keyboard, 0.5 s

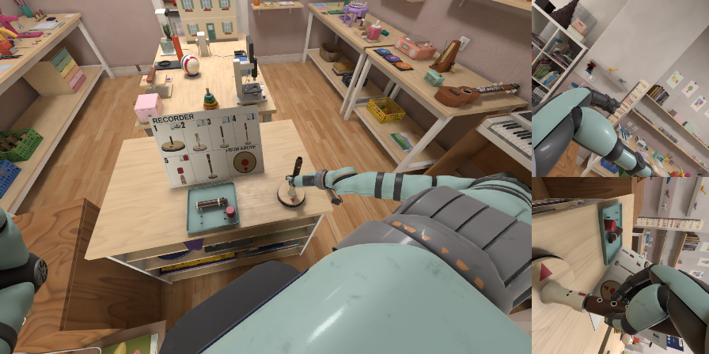R 118 584 430, -15 70 70, -99 -6 -15, 15, tips 11 25 104, 18 51 105, 3 54 105. L -496 33 218, -60 -2 80, 80 6 60, 81, tips 13 10 103, 18 -89 104, 3 -89 105. Base. Head -33 52. Camera 1498, 1 80 60, 100 -1 0

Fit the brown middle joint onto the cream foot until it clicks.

R> f3 j1 x15 thumb 0 2 -1 index 0 -1 0
